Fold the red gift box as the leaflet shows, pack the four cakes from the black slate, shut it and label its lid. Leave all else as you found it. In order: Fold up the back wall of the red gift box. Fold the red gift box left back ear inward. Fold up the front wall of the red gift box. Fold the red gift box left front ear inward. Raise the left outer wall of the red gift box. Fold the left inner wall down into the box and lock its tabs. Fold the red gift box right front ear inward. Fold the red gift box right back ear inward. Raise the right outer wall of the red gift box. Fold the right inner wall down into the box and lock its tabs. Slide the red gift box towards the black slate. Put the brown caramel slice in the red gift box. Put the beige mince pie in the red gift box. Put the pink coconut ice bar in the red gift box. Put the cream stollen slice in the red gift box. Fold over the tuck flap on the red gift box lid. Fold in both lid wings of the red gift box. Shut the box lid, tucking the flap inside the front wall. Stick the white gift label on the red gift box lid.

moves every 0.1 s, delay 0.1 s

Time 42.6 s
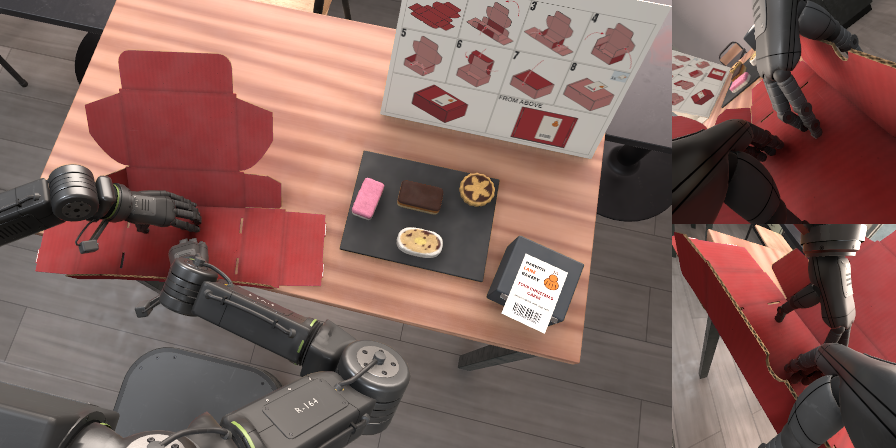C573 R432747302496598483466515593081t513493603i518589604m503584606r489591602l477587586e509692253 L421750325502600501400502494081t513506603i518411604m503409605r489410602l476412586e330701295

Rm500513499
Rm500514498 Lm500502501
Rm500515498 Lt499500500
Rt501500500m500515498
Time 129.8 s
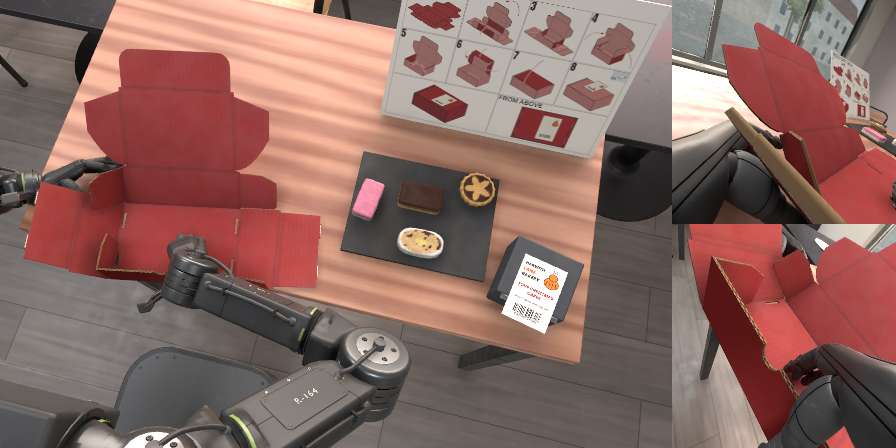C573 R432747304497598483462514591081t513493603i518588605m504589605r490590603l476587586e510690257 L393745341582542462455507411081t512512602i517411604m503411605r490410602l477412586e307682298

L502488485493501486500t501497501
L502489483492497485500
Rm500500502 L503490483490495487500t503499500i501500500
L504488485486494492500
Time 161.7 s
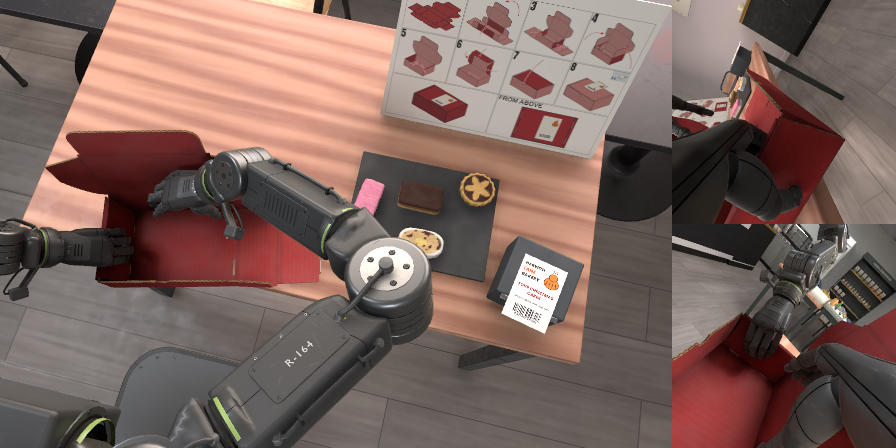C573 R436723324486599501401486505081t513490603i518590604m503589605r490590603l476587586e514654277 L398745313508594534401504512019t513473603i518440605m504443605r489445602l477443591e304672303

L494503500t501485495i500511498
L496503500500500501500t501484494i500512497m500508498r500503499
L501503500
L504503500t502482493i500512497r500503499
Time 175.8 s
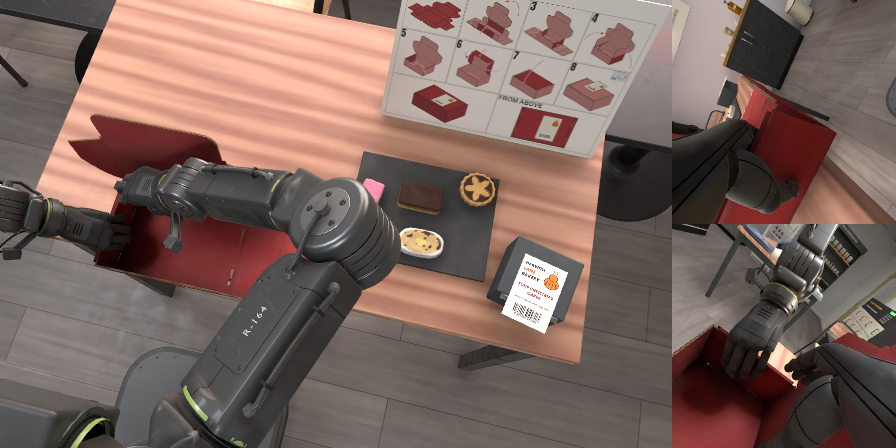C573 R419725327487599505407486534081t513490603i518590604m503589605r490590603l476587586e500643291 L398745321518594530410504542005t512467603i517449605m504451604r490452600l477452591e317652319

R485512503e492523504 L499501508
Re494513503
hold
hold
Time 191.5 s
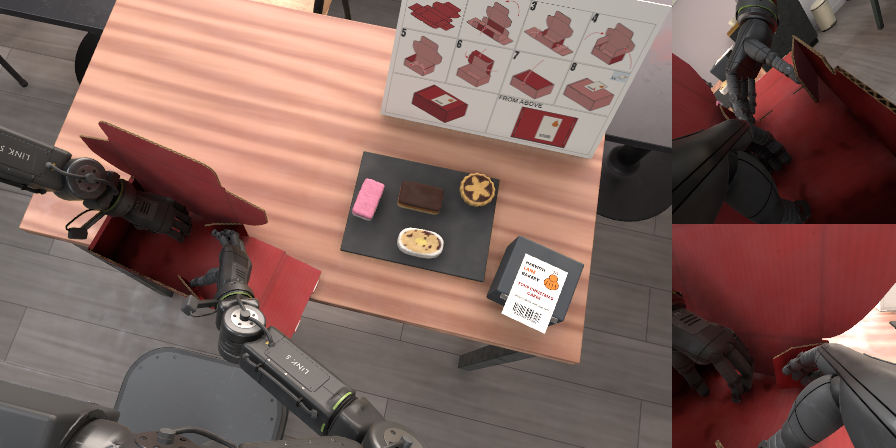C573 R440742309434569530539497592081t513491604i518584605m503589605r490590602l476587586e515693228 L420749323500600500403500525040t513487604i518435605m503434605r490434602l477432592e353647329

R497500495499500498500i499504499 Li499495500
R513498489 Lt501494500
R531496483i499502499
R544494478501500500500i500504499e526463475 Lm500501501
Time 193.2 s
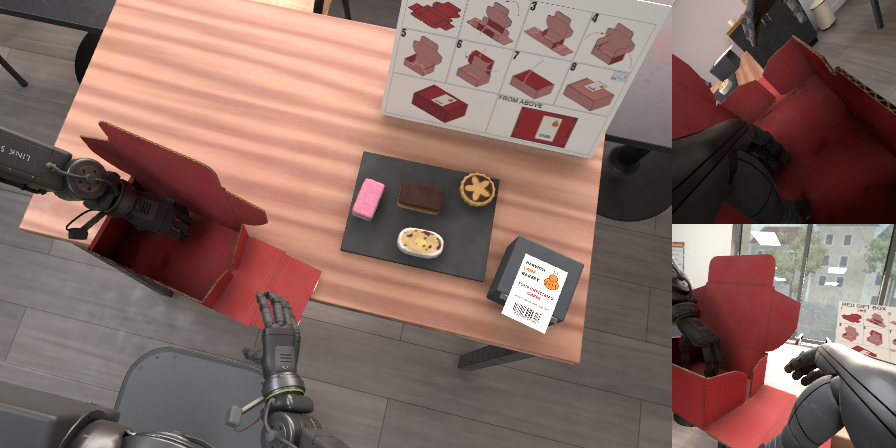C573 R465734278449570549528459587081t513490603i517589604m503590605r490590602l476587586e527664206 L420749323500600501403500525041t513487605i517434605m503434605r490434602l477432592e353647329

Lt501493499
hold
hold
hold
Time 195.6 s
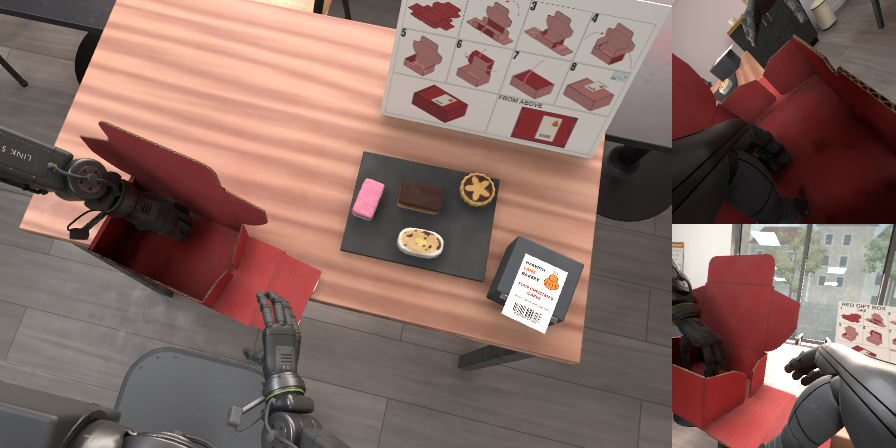C573 R465734278449570550528460587081t513490603i517589604m503590605r490590602l476587586e527664206 L420749323500600500403500525036t513484604i518435605m503436605r490434602l477432592e353647329

Lt499507501
Lt498507501m500497501
Lt498508501
L497510500500500500500i500497500
Lt498509500
Lt498510500
Li500497501m500496501
L496510500t498510501
Lt498511501i500496501
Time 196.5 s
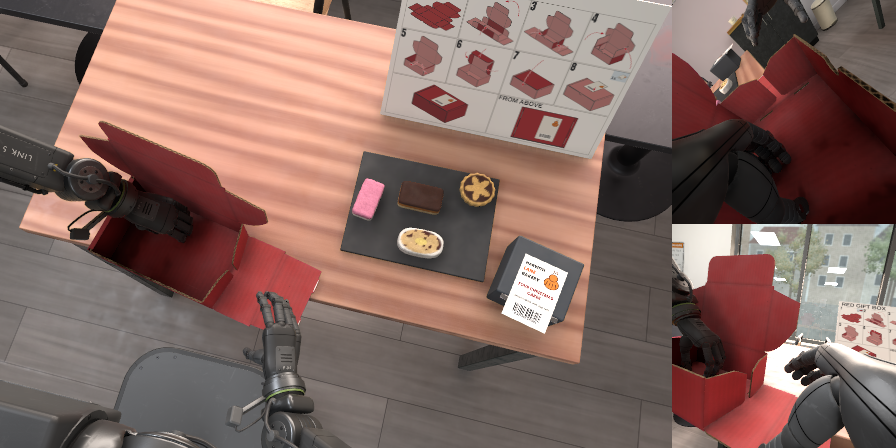C573 R465734278449570550529460587081t513490603i517589604m503590605r490590602l476587586e527664206 L420749323500600500403500524037t513485604i518435605m503435605r490434602l477432592e353647328

hold
Lt497512501
Lm500496502
Lt497513501
Lt497514500
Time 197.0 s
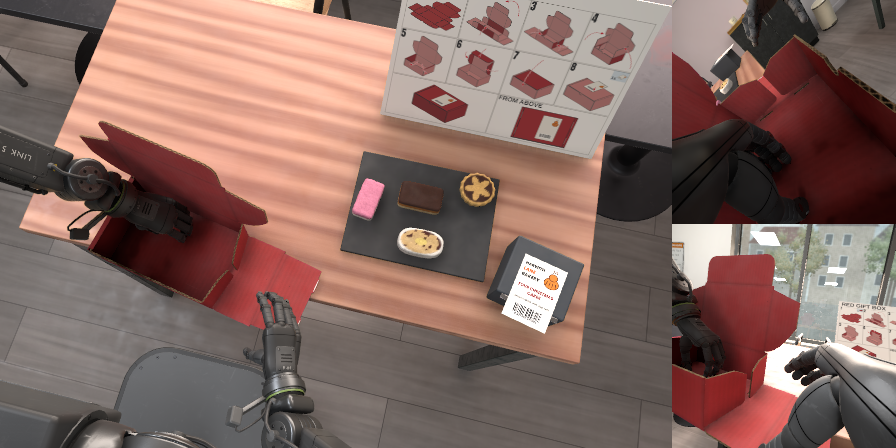C573 R465734278449570550528459587081t513490603i517589604m503590605r490590602l476587586e527665206 L420749323500600500403500524037t513484604i518435605m503435605r490434602l477432592e353647329

Li500496501
Lt497515500
hold
hold
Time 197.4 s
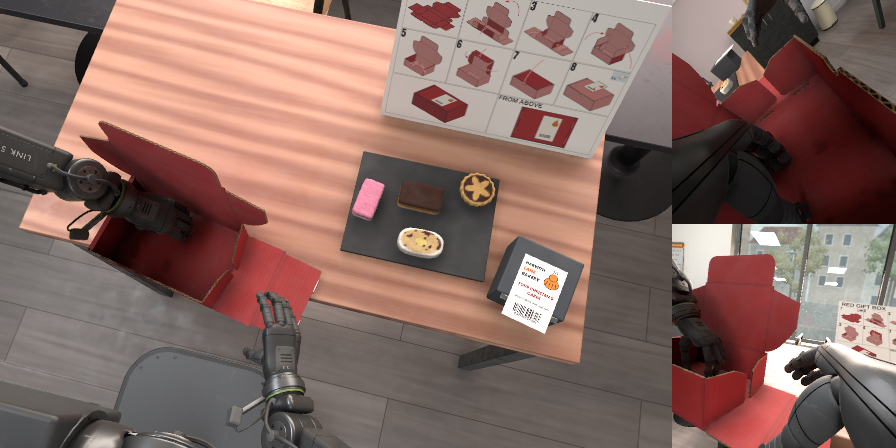C573 R465734278449570550528459587081t513490603i517589604m503590605r490590602l476587586e527665206 L420749323500600500403500524043t511490605i518435606m503434605r490434602l477432592e353647329

Lt500504500i500499500m500499501
Lt502491499i500504499m500502499
Lt502482498i500507499m500504499
Lt503480498i500508499
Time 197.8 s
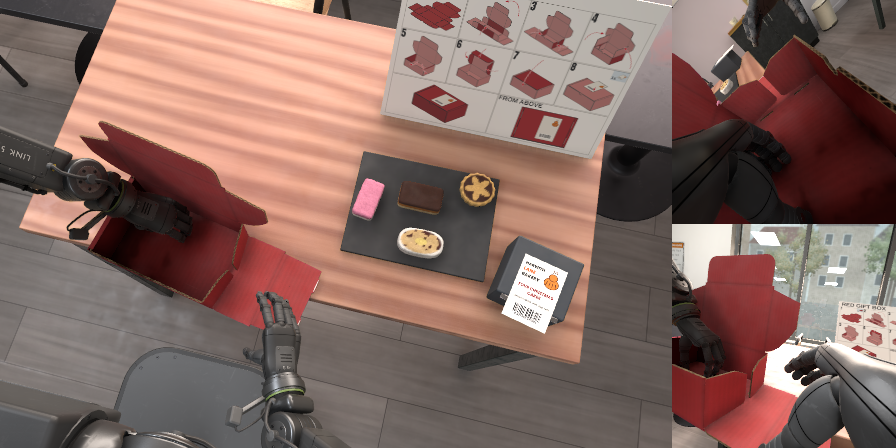C573 R465734278449570550528460587081t513490603i517589604m503590605r490590602l476587586e527664206 L420749323500600500403500524046t511494604i518434605m503435605r490434602l477432592e353647328

hold
Lt502483498
Lt502487498i499508499
Lt501493499i499506499m500499500
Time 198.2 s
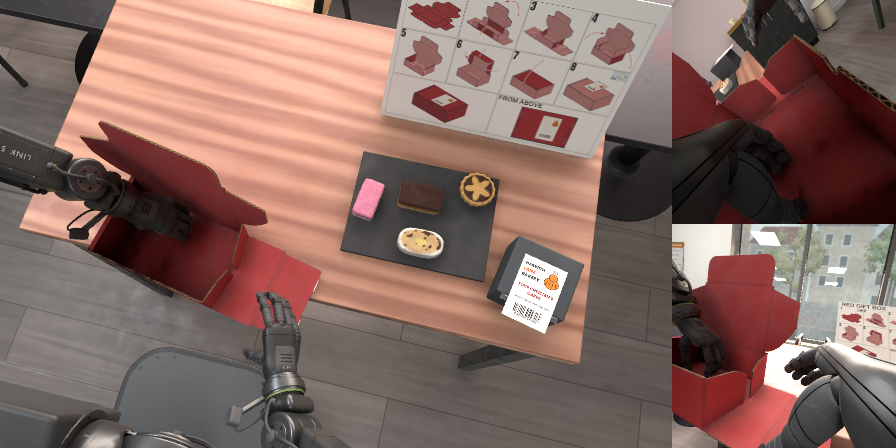C573 R465734279449570549528460587081t513490603i517589604m503590605r490590602l476587586e527664206 L420749323500600500403500524034t512482604i518434605m503438604r490434602l477432592e353647329

Lt501498500i500504500m500498500
Lt501501501i500503501
Lt501503501
Lt500504501i500502501m500498501
hold
Lt500504501i500501500
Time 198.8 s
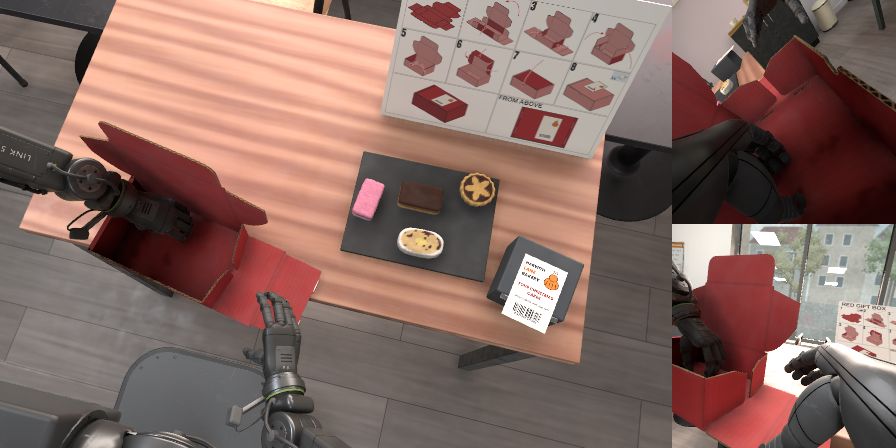C573 R465734278449570549528460587081t513490603i517589604m503590605r490590602l476587586e527664206 L420749323501600500403501525032t513481603i518435605m503436605r490434602l477432592e352648328

Lt500505501
hold
hold
hold
hold
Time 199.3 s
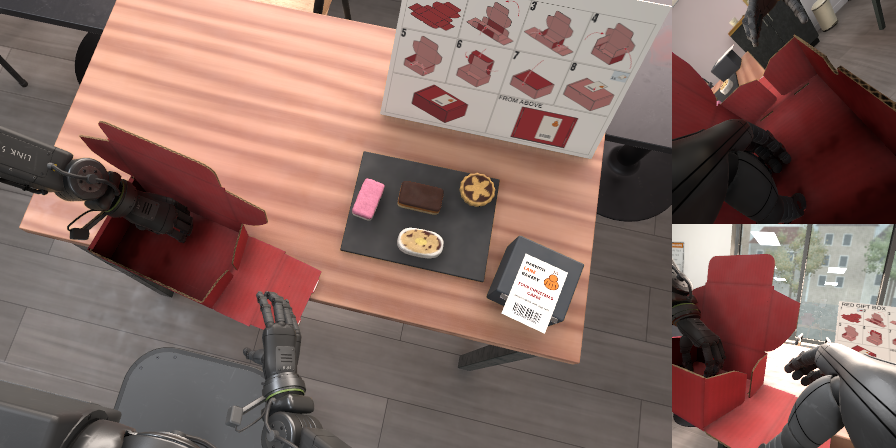C573 R465734278449570549528460587081t513490603i517589604m503590605r490590602l476587586e527664206 L420749323501600500403501525033t513481603i518435605m503436605r490434602l477432592e352648328

hold
hold
hold
hold
hold
Lt500506501
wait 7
R499503489508499489500
R498506477516498478500
R497509467522498470500
R497511465524498468500
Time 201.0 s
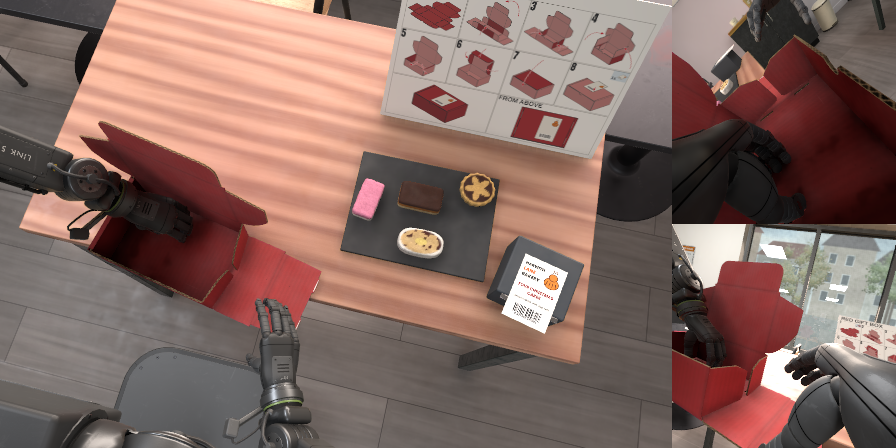C573 R465735273462571559518443580081t513490603i517589604m503590605r490590602l476587586e525667203 L420749323501600500403501525033t513481603i518435605m503436605r490434602l477432592e352648328

R498517467523498470500e485523484
R499525470520497474500
R499538475515498480500
R500550481510498486500
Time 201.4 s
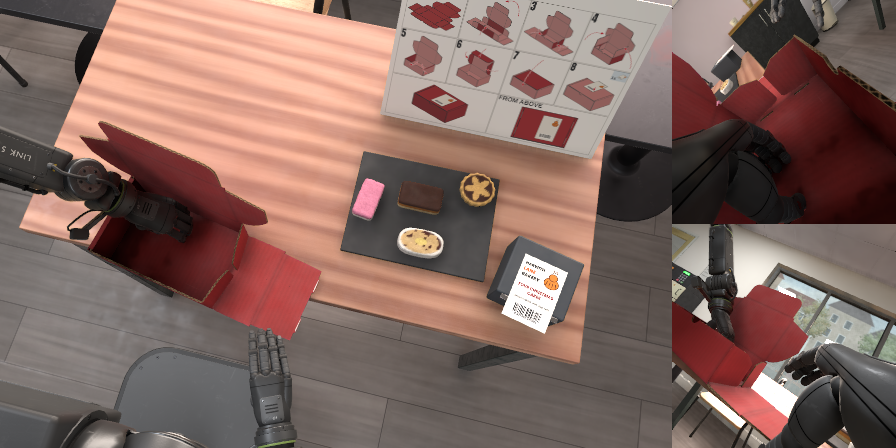C573 R466743263482564575495424564081t513490603i517589604m503590605r490590602l476587586e519676198 L420749323501600500403501525033t513481603i518435605m503436605r490434602l477432592e352648328

R502560488506499492500
R504564495502499496500
R507555503500498499500
R509540510499497499500
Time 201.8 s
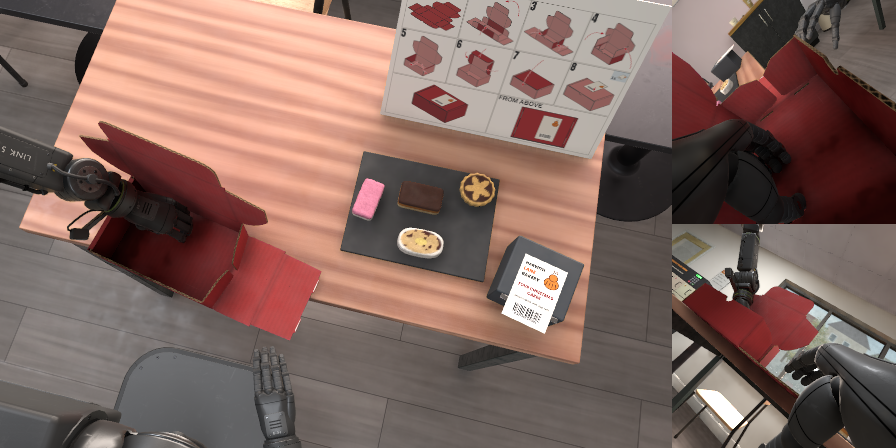C573 R467762260485560578489420559081t513490603i517589604m503590605r490590602l476587586e509690197 L420749323501600500403501524033t513481603i518435605m503436605r490434602l477432592e352648328

R513522517498495499500
R514509521499494499500
R514495520500493500500
R512485516501493500500
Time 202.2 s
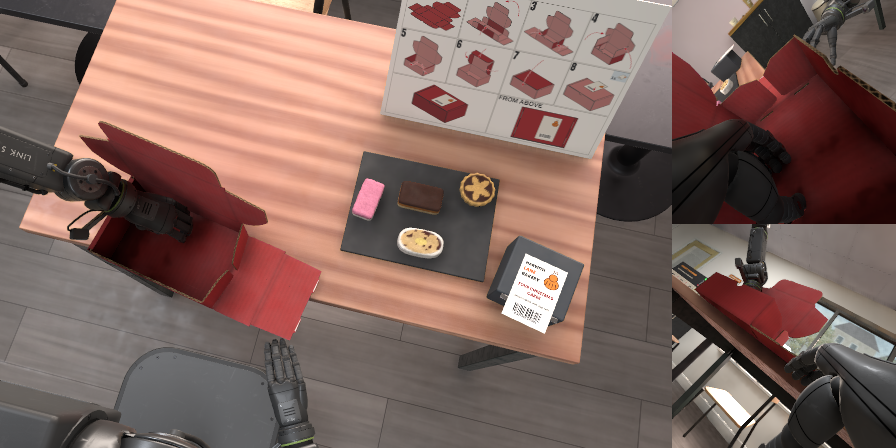C573 R471767266480561577485420559081t513490603i517589604m503590605r490590602l476587586e509692202 L420749323501600500403501524033t513481603i518435605m503436605r490434602l477432592e352648328

R510475511501492501500
R507468508502491501500
R504465508503490501500
R500464510504490501500
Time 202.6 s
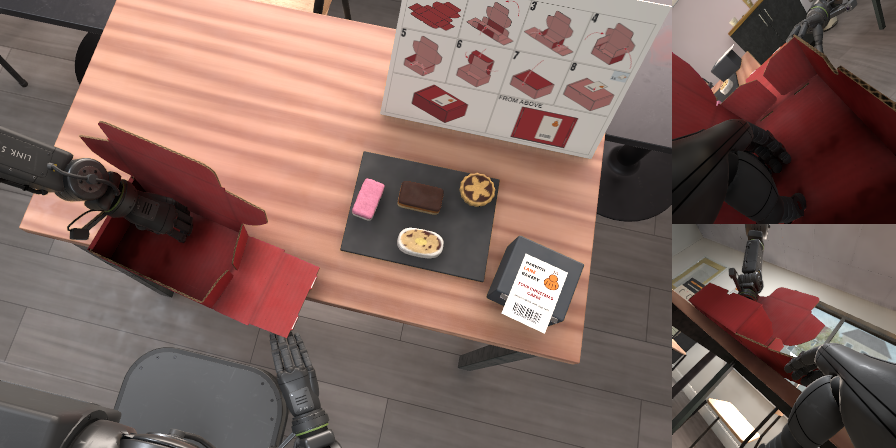C573 R474758269472559576480419555081t513490603i517589604m503589605r490590602l476587586e517685204 L420749323501600500403501524033t513481603i518435605m503436605r490434602l477432592e352648328

R496464513504491502500
R493465515503493502500m500501500
R490467518503492501500
R488469520503490501500
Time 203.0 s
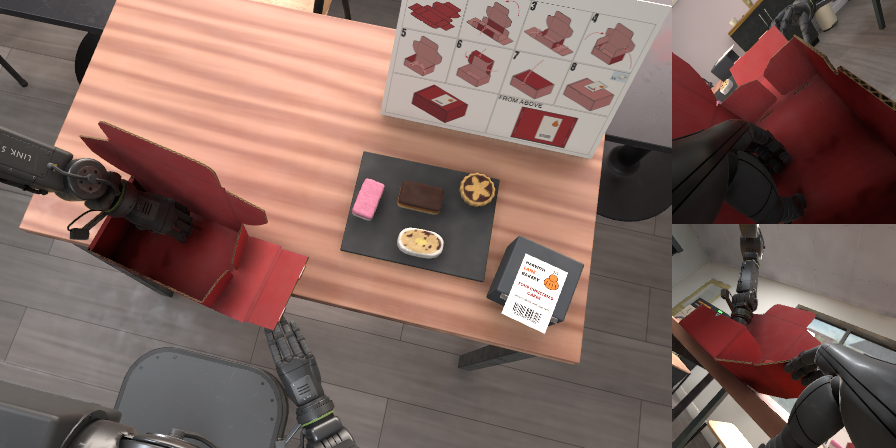C573 R472746273464556575476417550081t513490603i517588604m503589605r490590602l476587586e522677207 L420749323501600500403501525033t513481603i518435605m503436605r490434602l477432592e352648328

R488472524503487502500i500502500
R487475527504484503500e510491522
R485478529504484503500e511492537
R484481530504484503500i501502499e512490550
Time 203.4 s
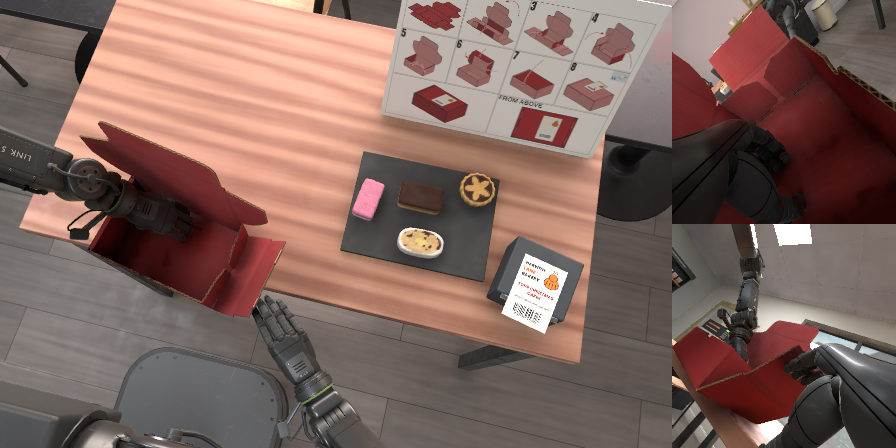C573 R468738281451552570471414542081t513490603i517588605m503590605r490590602l476587586e525674213 L420749323501600500403501524033t513481603i518435605m503436605r490434602l477432592e352648328

R483483530503486502500e510488556
R481485530503486502500i501502499e506489558
R478488529502487501500e502490555
R475491528502488500500i500502499e498494550
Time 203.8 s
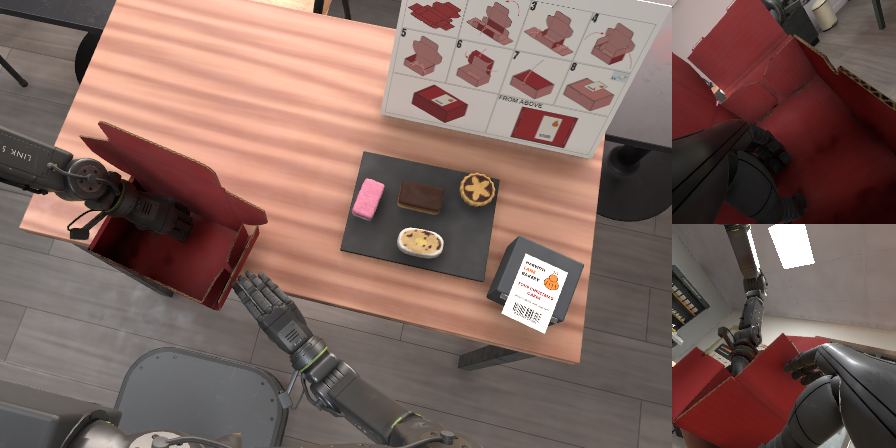C573 R461732291439547563467412534081t513490603i518589604m503590605r490590602l476587586e528671232 L420749323501600500403501525033t513481603i518435605m503436605r490434602l477432592e352648328

R472495526502490498500i500500499e495498541
R469498523502492497500i499499500
R467499522503494496500i499497501
R467500520503495495500i499494502
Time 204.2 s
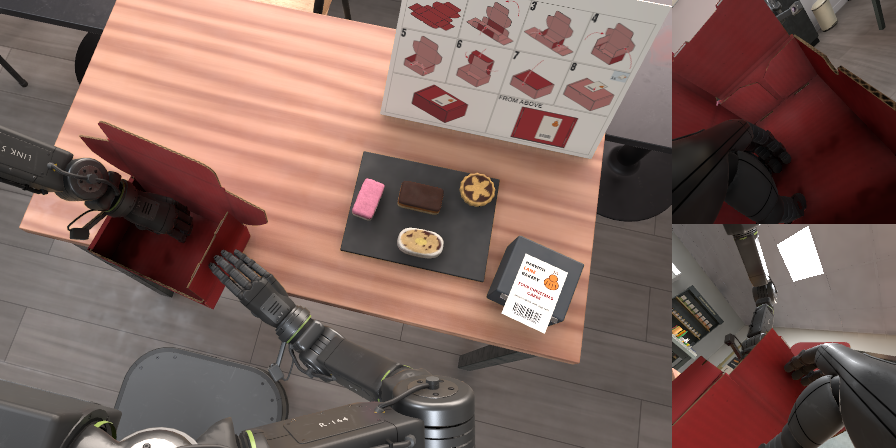C573 R452731299434547558462412528081t513490603i518589604m503590605r490590602l476587586e526672244 L420749323501600500403501525033t513481603i518435605m503437605r490434602l477432592e352648328

R475500515i500494502
R485500508i500494502
Ri500495501
Ri500497501
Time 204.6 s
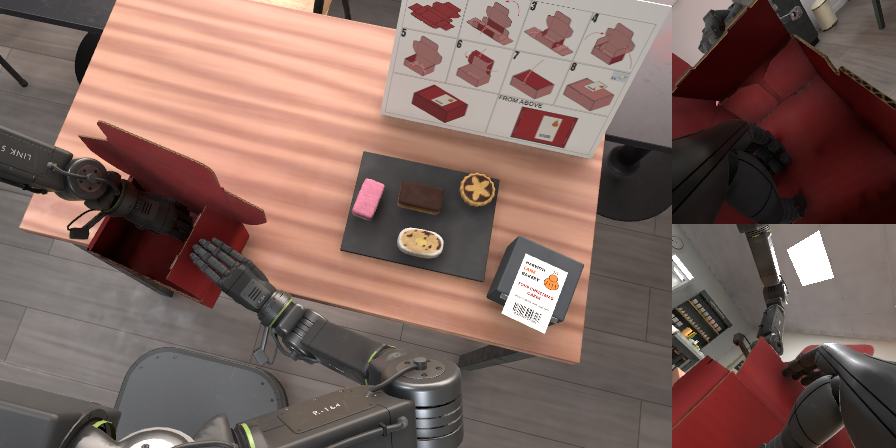C573 R446731302433548557459413525081t513490603i517581606m503590605r490590602l476587586e524673248 L420749323500600500403500524033t513482603i518436605m503437604r490434602l477432592e353647329

hold
Ri501498501
hold
hold
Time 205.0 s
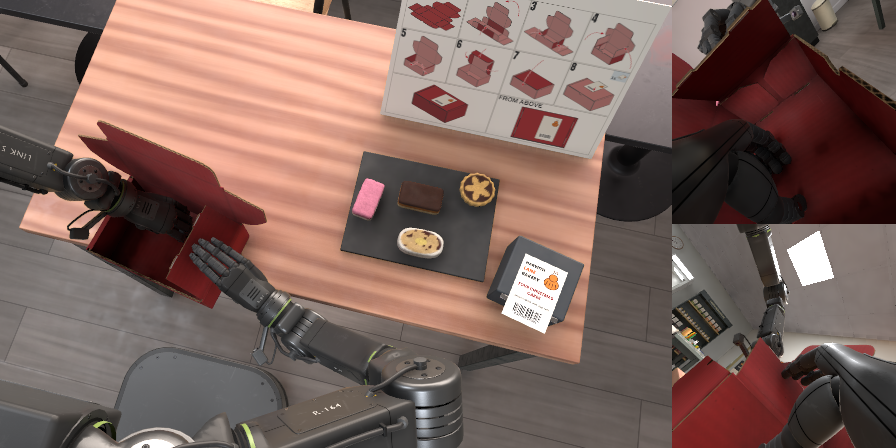C573 R446731302433548557459413525081t513490603i517580606m503590605r490590602l476587586e524673248 L420749323500600500403500524033t513482603i518436605m503437604r490434602l477432592e353647328

Ri501499500
Ri501500500
hold
Ri500501500
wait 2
Ri500501499
Ri500502499
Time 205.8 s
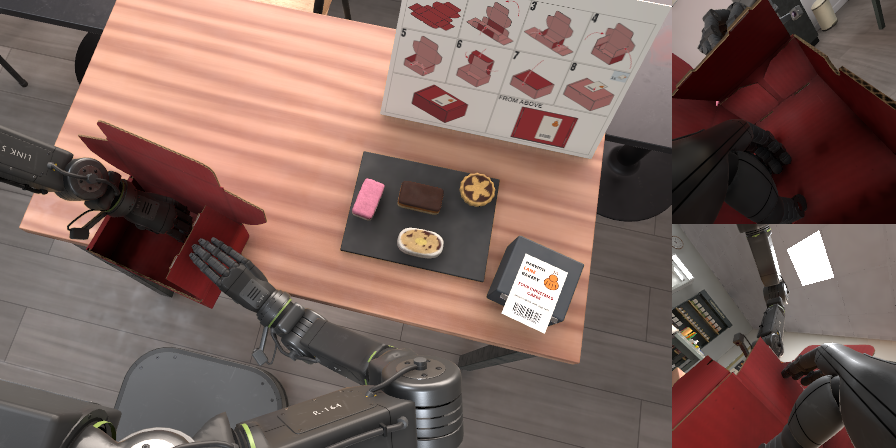C573 R446731302433548557459413526081t513490603i517581606m503590605r490590602l476587586e524673248 L420749323500600500403500524033t513482603i518436605m503437604r490434602l477432592e353647328

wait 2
Ri501500500
R498500501
Ri501499500
Ri501498501
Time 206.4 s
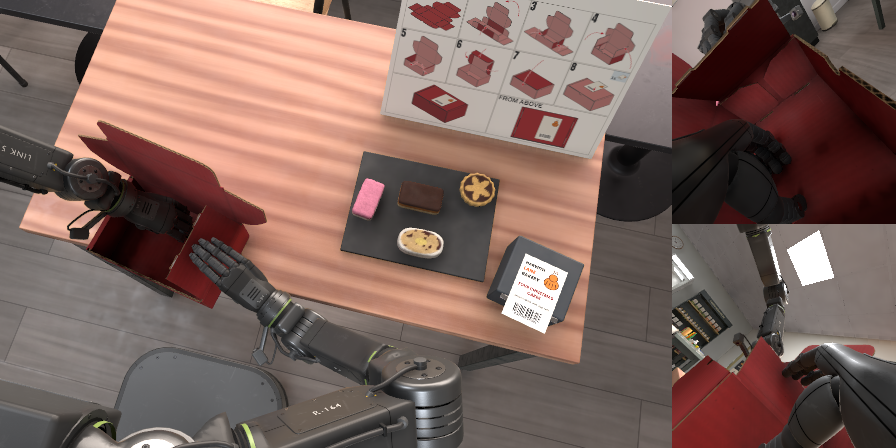C573 R446731302433548557459413526081t513490603i517582606m503590605r490590602l476587586e524673248 L420749323500600500403500524033t513482603i518436605m503437604r490434602l477432592e353647328

hold
Ri500497501
Ri500499500
hold
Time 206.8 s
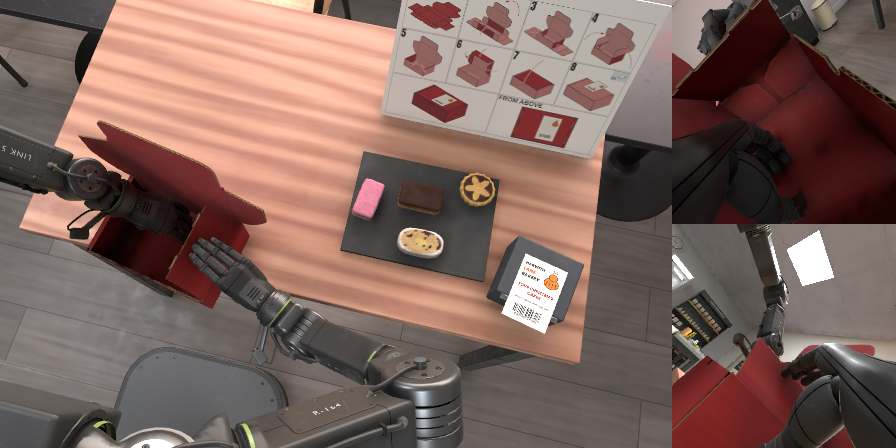C573 R446731302433548557459413526081t513490603i517581606m503590605r490590602l476587586e524673248 L420749323500600500403500524033t513482603i518436605m503437604r490434602l477432592e353647328

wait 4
Ri500498500
hold
Ri501498501
Ri501497501
hold
Ri500498500
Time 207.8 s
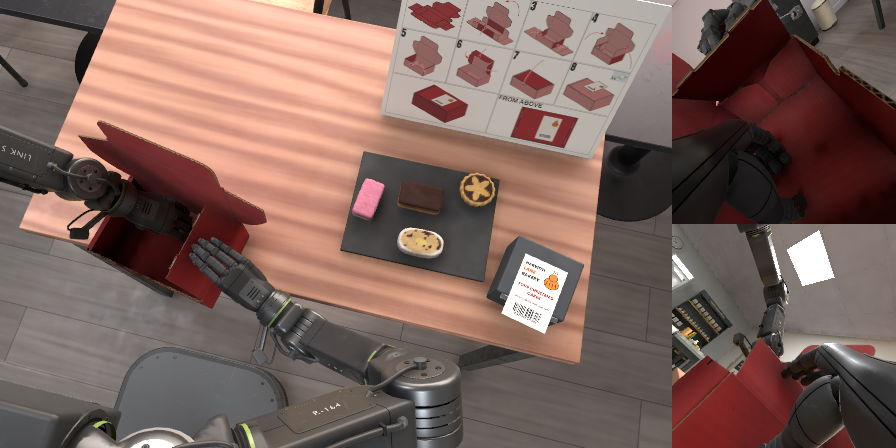C573 R446731302433548557459413526081t513490603i518580606m503590605r490590602l476587586e524673248 L420749323500600500403500524033t513482603i518436605m503437604r490434602l477432592e353647328

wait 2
Ri500498501
Ri500497501
Ri500498501
Ri500498500
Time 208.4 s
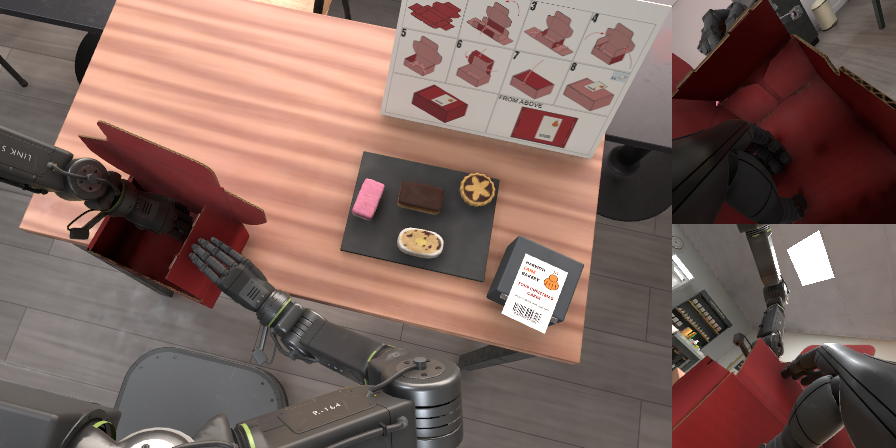C573 R446731302433548557459413526081t513490603i517580607m503590605r490590602l476587586e524673248 L420749323500600500403500524033t513482603i518436605m503437604r490434602l477432592e353647328

Ri500499500
hold
Ri501500500
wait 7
Ri499500500
hold
hold
hold
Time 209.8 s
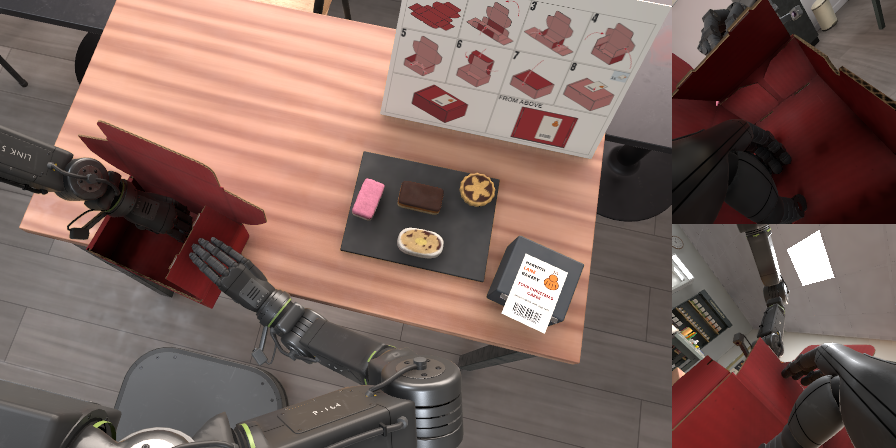C573 R446731302433548557459413526081t513490603i517581606m503590605r490590602l476587586e524673248 L420749323500600500403500524033t513482603i518436605m503437604r490434602l477432592e353647328

Ri501500500
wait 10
R496502501499500496500t500512502i500495501m500494500r500495500l500496502
R494504502498500491500t500517502i500491500m500489500r500489500l501491504
R493506504495500486500i500491499m500488500r500489500l501490505
R492507504493500482500t500501500m500488500r500490500l500495502
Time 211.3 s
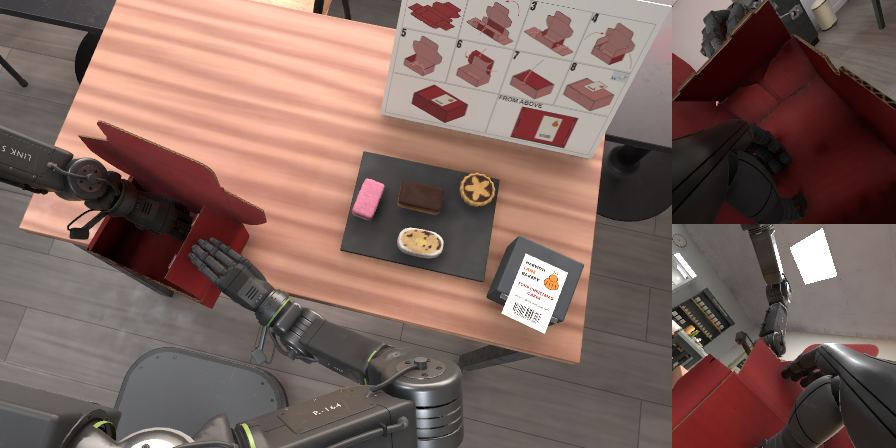C573 R445732302436553556454415527070t513498604i517578606m503582605r490582603l477579590e524672247 L420749323500600500403500524033t513482603i518436605m503437604r490434602l477432592e353647328

R492508504491501479500t500509501i500501500m500501500r500497500l499501500
R493509504490501478500m500503500
R494509503490500478500t500513501i500497501m500501500r500497500l500499501
R494508503490499479500t501509500m500497500r500496500l500496501
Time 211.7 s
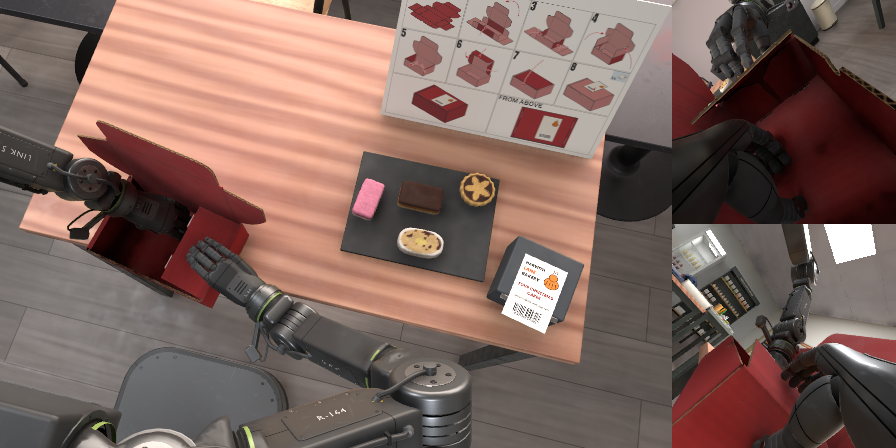C573 R444735303451571551437431535063t512503605i517578606m503580605r490577603l477578590e526669246 L420749323500600500403500524033t512483603i518437604m503438604r490434602l477432592e353647328

R495507502491499480500t501506500i500494500
R495507501493499481500e500503496
R495506500494498482500e499494512
R495505499494497483500t500505500i500495500m500498500r500497500l500498500e498481530
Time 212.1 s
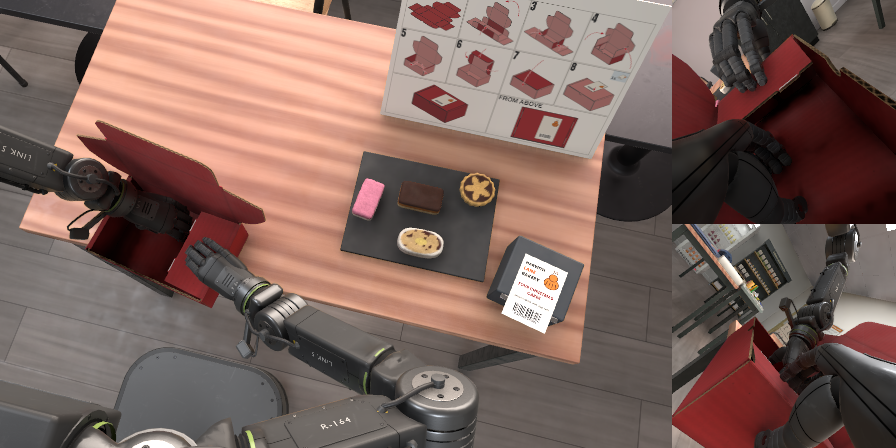C573 R444738304469585543423451541055t512508605i517574606m503576605r490573603l477574592e526669245 L420749323500600500403500524033t512483603i518437604m503438604r490434602l477432592e353647329

R498505498495498487500t501505500m500497500e498479530
Rt501506500l500498500
Rt502506500m500498500r500498500l500498500
Rt502505500i501495500m500498500r500497500l500497500
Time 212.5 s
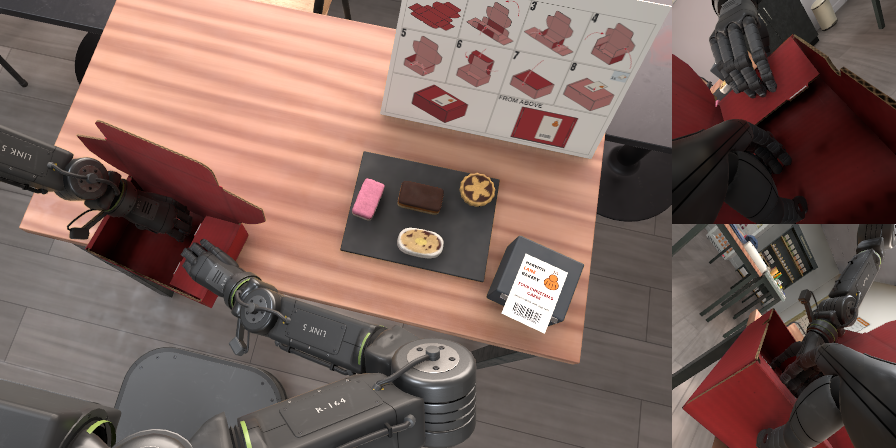C573 R443739303480590538417463541050t511510605i517572605m504574605r490570603l477572592e526664252 L420749323500600500403500524033t513483603i518437604m503437604r490434602l477432592e353647329

Ri501496500m500497500
Rt502505500i501495500l500498500
R498502500499500497500i500493500r499498500
R498503500497500492500m500498500l500499500
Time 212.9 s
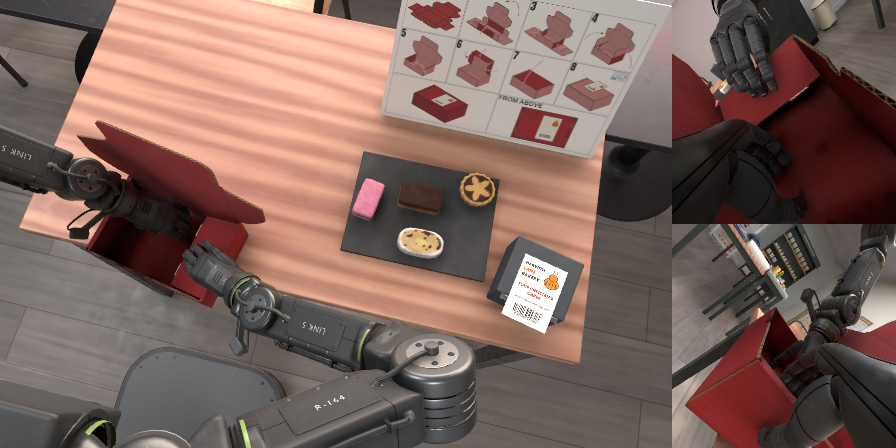C573 R443739303480590538416464541048t512511605i517572605m504571605r490568603l477569592e526663253 L420749323500600500403500524033t513483603i518437604m503437604r490434602l477432592e353647329

R499505499496500487500t502505499l500499500e491479534
R501506499497499485500t502506499e489479534
R502506498497499484500t502507499i501494499m500498499r500498500l500498500e489483529
R502505498498499485500i501494499r500497500l500497500e489488524
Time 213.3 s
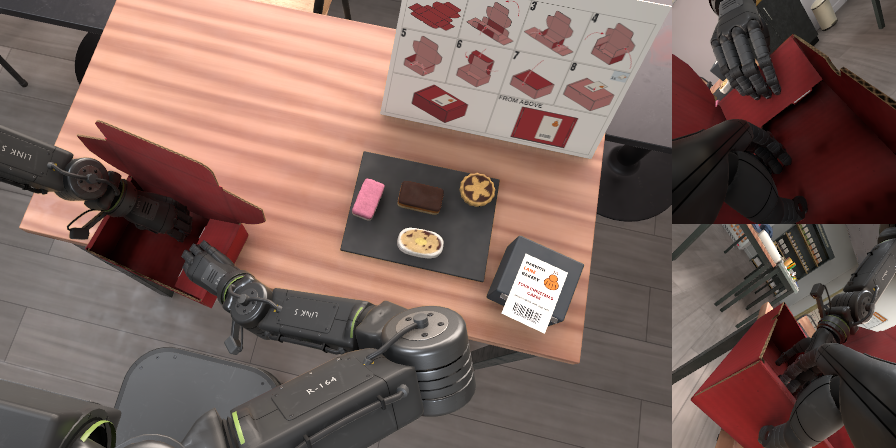C573 R444740303491593535412476542043t512514604i517569605m504569605r489566603l477568592e523657263 L420749323500600500403500524033t513483603i518437604m503437604r490434602l477432592e353647329

R502505497498499485500i501493500m500498500e490490521
R502505497498499486500t501504500m500498500r500497499l500497500e490492519
R503506497499498488500t500505499i501495500m500497500e492497513
R503505497499498492500i501495500r500498500l500498500e497500505
